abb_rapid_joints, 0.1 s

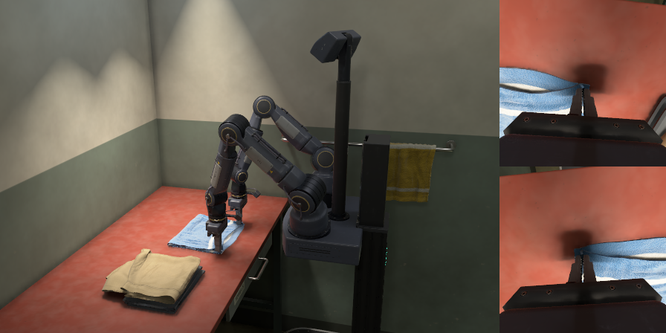R joints -14 53 -6 110 -38 26 46, 420 -113 842, 0 0 -100, 0 100 0, 3. L joints -14 52 -11 110 -29 23 34, 427 143 842, 0 0 -100, 0 100 0, 3. Torso joints 583. Base. Camera -207 1784 1768, 27 -91 -32, -96 -28 -2
T_ROB_R: MoveAbsJ [-14.0,53.0,-5.5,109.9,-37.8,25.7,45.7], vmax, fine, tool0;
T_ROB_R: g_MoveTo 3.0;
T_ROB_L: MoveAbsJ [-14.2,52.0,-11.4,109.8,-28.8,23.4,33.9], vmax, fine, tool0;
T_ROB_L: g_MoveTo 3.0;
Set_torso [582.8];
Set_base [0.0,0.0,0.0];

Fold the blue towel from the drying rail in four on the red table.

T_ROB_R: MoveAbsJ [-13.7,52.9,-5.5,109.9,-37.8,25.7,45.5], vmax, fine, tool0;
T_ROB_R: g_MoveTo 4.6;
T_ROB_L: MoveAbsJ [-13.9,51.8,-11.4,109.9,-28.8,23.5,33.7], vmax, fine, tool0;
T_ROB_L: g_MoveTo 4.7;
